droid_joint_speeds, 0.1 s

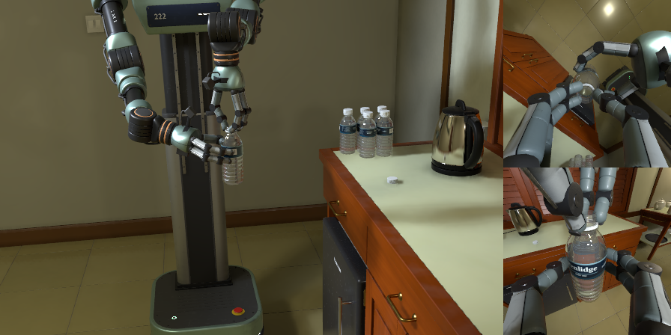R joints 39 -11 36 72 -59 -8, 666 85 190, 33 91 -26, 94 -35 0, 49, tips 0 -34 146, 12 32 147, -12 33 147. L joints 60 -15 41 -7 -101 56, 668 89 257, 0 0 -100, -71 -70 0, 13, tips 0 16 145, 12 -14 146, -12 -15 146. Torso joints 890. Camera 2090 -8 642, -94 10 -33, 12 99 -4

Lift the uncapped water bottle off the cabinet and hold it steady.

[-0.01, 0.00, 0.01, -0.01, 0.00, 0.01, 0.73, 0.000, 0.090, -0.026, 0.000, -0.079, -0.017, 0.000, -0.085, -0.017, -0.01, 0.00, 0.02, 0.00, -0.01, 0.00, 1.00, 0.000, 0.000, 0.000, 0.000, 0.000, 0.000, 0.000, 0.000, 0.000, 0.000]
